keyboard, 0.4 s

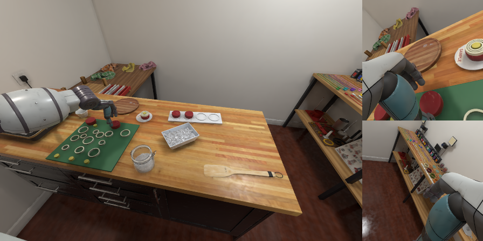R 644 217 146, 0 100 0, 85 0 53, 119, tips 21 -14 152, 30 130 154, 6 130 155. L -417 552 644, 0 100 -1, 14 -1 -99, 67, tips 21 -14 153, 30 -102 154, 6 -101 154. Base. Head 12 41. Camera 1525, 0 66 75, 100 0 0

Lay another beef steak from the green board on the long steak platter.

L> a1 f22 x1
